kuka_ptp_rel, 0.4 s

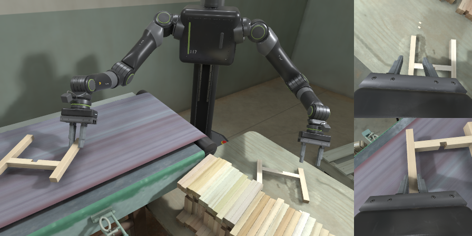R joints 49 30 55 -148 68 -10, 779 -395 273, 63 6 -77, 9 -100 -1, 21. L joints 4 46 89 51 -58 171, 529 484 118, 56 -7 -83, -13 -99 0, 52. Torso joints 602. Camera 1355 38 797, -83 -12 -54, -16 99 2

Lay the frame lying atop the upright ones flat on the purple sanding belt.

R: PTP_REL {A1 0.44, A2 0.76, A3 -6.68, A4 2.36, A5 -4.91, A6 -4.31}
R: GRIP(0.4)
